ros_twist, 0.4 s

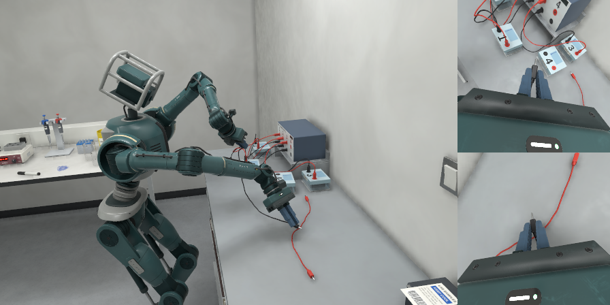R 676 -267 55, 53 -44 -73, -67 -74 -3, 11. L 478 57 241, 39 58 -71, 84 -54 1, 11. Base. Camera 625 -1452 765, -13 93 -34, 99 12 -6

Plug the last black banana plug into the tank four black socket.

right_twist: {linear: {x: -0.012, y: 0.012, z: 0.200}, angular: {x: 0.61, y: 0.04, z: -0.46}}
right_gripper: {position: 0.000}
left_twist: {linear: {x: 0.131, y: 0.225, z: -0.040}, angular: {x: 0.00, y: 0.00, z: -0.68}}
left_gripper: {position: 0.000}
cmd_vel: {linear: {x: 0.000, y: 0.000}, angular: {z: 0.000}}
